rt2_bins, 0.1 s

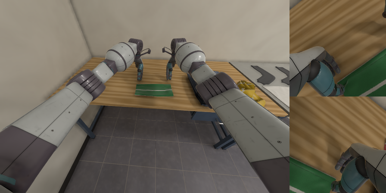R 947 -140 858, -58 0 -81, 81 0 -58, 35, tips 22 30 153, 30 86 155, 6 86 154. L 922 112 854, -58 0 -81, -81 0 58, 35, tips 22 -31 153, 30 -86 154, 6 -86 154. Base. Head 5 45. Camera 236 7 1326, 70 6 -71, 9 -100 0

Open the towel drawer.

0 129 128 130 127 124 128 178 128 128 128 128 128 128 128 128 128 130 128 130 128 124 128 179 128 128 128 128 128 128 128 128 128 128 128 128 128 128
